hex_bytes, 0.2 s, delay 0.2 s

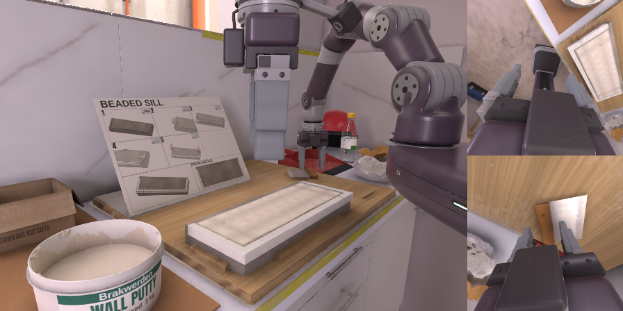R 272 257 1020, 4 100 2, -100 4 2, 56. L 35 55 339, 0 100 0, 0 0 100, 94. Base. Camera 312, 0 22 98, 100 -1 0

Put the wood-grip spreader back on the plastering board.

8DB7B46DD8008008005C37FE7FB800800800800000800800800
